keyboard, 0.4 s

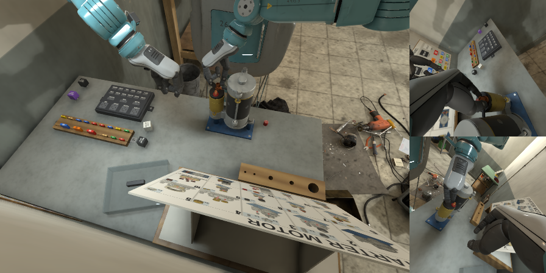R -108 406 395, 0 100 0, 93 0 -36, 10, tips 15 29 124, 16 64 125, 6 44 74. L 27 465 483, 14 97 -19, 98 -11 16, 2, tips 17 -35 124, 16 -61 124, 7 -44 64. Base. Camera 668, -3 85 52, 100 4 0

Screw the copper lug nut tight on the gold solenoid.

L> a1 k7 q45 j9 x1 thumb -1 -4 -1 index -1 -1 1 middle -1 1 10
